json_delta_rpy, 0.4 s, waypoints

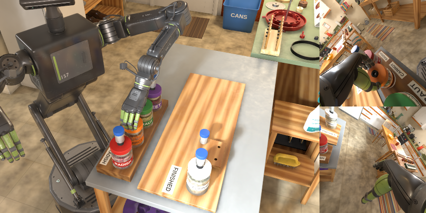R 357 -352 281, 0 0 -100, 100 0 0, 96, tips 15 -12 123, 21 106 124, 4 106 125, -13 107 122, -28 104 102. L 407 52 149, 2 -2 -100, -31 95 -3, 56, tips 15 -10 124, 21 -81 125, 4 -81 125, -12 -83 122, -28 -84 109. Base. Camera 1112 -414 991, -56 48 -68, 65 76 0

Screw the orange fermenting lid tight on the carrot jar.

{"right": {"position": {"x": 1.0, "y": -0.1, "z": -0.2}, "rotation": {"roll": 0.0, "pitch": 0.1, "yaw": 0.0}}, "left": {"position": {"x": -1.3, "y": 2.6, "z": -16.8}, "rotation": {"roll": 0.9, "pitch": 1.3, "yaw": -35.3}, "grip": 0.60, "thumb": {"thumb_x": 2.1, "thumb_y": -1.4, "thumb_z": 0.0}, "index": {"index_x": 1.1, "index_y": -2.6, "index_z": -0.1}, "middle": {"middle_x": 0.2, "middle_y": -3.4, "middle_z": 1.0}, "ring": {"ring_x": 0.0, "ring_y": 0.2, "ring_z": 0.0}}, "base": {"forward": 0.0, "left": -0.2, "turn_left": 0.0}}
